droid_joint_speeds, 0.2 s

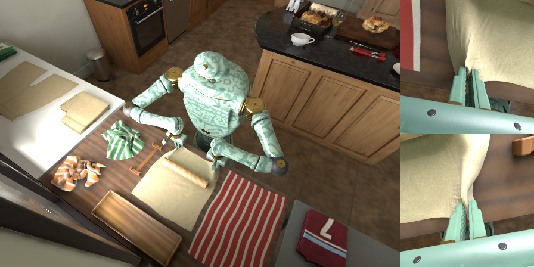R joints 84 31 -86 131 -145 118 60, 346 -89 838, -2 0 -100, -3 -100 0, 7. L joints 88 49 -90 138 -138 109 52, 349 172 837, -2 0 -100, -2 -100 0, 7. Torso joints 234. Base. Camera 883 345 1920, -51 -27 -81, -49 87 2

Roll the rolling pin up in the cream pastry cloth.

[0.19, -0.01, 0.18, -0.18, 0.33, 0.08, -0.23, 0.95, 0.19, -0.01, 0.17, -0.19, 0.35, 0.11, -0.24, 0.95, 0.000, 0.000, 0.000, 0.00]
